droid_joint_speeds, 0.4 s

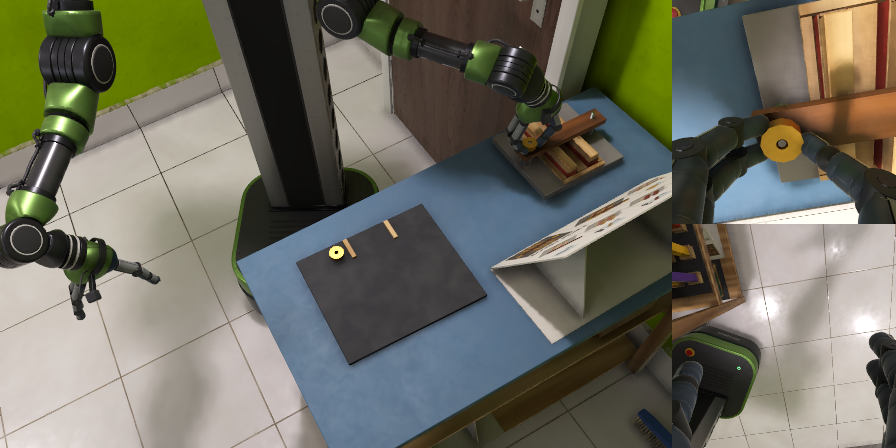R joints 7 28 56 34 -104 59, 599 -221 135, 2 0 -100, 45 -89 1, 126, tips 0 -75 146, 12 74 147, -12 74 147. L joints 65 -5 91 -29 -56 -131, 209 604 84, 0 1 -100, -25 97 1, 21, tips 0 19 144, 12 -20 146, -12 -17 146. Torso joints 786. Base. Camera 1111 341 1122, -55 -12 -82, -5 99 -11

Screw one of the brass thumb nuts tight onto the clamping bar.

[0.00, 0.00, -0.01, 0.00, 0.00, 0.00, 0.00, 0.000, 0.000, 0.000, 0.000, 0.000, 0.000, 0.000, 0.000, 0.000, 0.00, 0.00, 0.01, 0.01, -0.01, -0.02, 0.78, 0.000, 0.066, 0.024, 0.000, -0.058, 0.019, 0.000, -0.050, 0.017, 0.000, 0.000, 0.000, 0.000]
